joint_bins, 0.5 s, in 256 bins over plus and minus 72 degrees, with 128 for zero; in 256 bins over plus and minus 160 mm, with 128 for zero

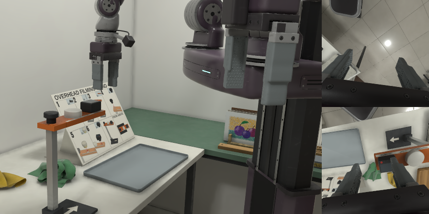R joints -3 -3 57 96 1 29 44, 369 -168 1153, 1 1 -100, 67 75 1, 64. L joints 55 12 9 117 1 42 -56, 251 458 1258, 0 -1 -100, 0 100 -1, 94. Torso joints 946. Base. Camera 492 868 1333, -27 -94 -23, -96 27 4

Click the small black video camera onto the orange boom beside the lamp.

128 121 120 146 128 125 128 174 128 126 132 126 128 128 128 255 128 128 128 128
